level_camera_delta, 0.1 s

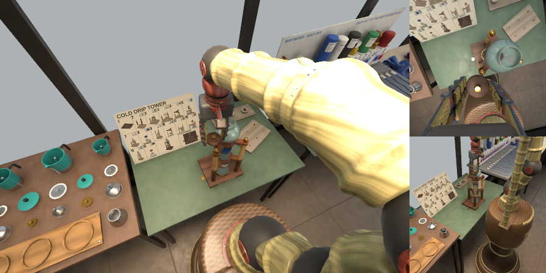R 31 531 373, 0 100 0, 99 0 16, 52. Base. Head -23 55. Camera 961, 0 82 58, 100 0 0

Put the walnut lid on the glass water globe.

R531467538500500500494 B500500500
